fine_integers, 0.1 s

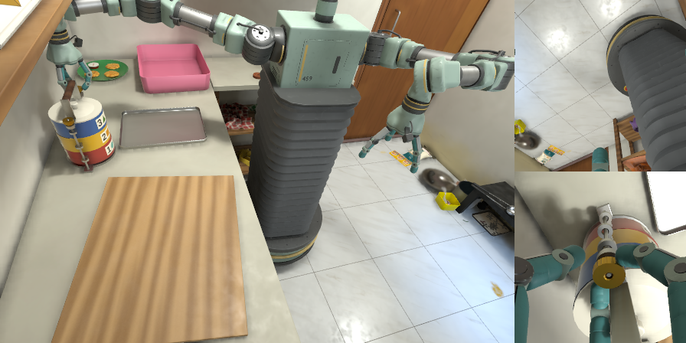R 8 -823 212, 0 0 -100, 71 71 0, 32, tips 0 -23 147, 20 12 147, -21 12 147. L 438 114 237, 0 0 -100, 0 -100 0, 142, tips 0 82 147, 71 -41 147, -71 -41 147. Base. Camera 987 -434 732, -70 20 -69, 18 98 10
782,-82335,21155,12014,29006,-28,3150,0,-2329,14679,2046,1173,14677,-2129,1188,14654,43821,11367,23735,-31399,-2,30,14210,0,8201,14657,7110,-4104,14653,-7109,-4103,14653,0,0,0

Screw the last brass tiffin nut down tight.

772,-82293,21198,12792,28686,-21,2391,0,-2041,14659,1655,975,14581,-1736,991,14553,43811,11378,23739,-31398,-1,14,14210,0,8202,14656,7110,-4104,14653,-7110,-4103,14653,-20,1,-2
